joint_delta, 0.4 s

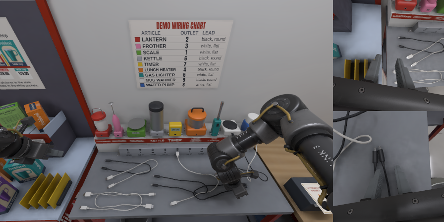R joints 90 19 -141 109 -72 -20 84, 434 -351 25, 7 -50 -86, -99 -15 0, 26. L joints 120 71 -123 125 -56 -13 -55, 504 406 247, 50 -13 -86, -24 -97 0, 30. Torso joints 844. Base. Head -3 36. Camera 138 -4 696, 81 -4 -59, -5 -100 0

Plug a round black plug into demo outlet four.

R490499499486505496492500 L501501500500500500500500 B500500500
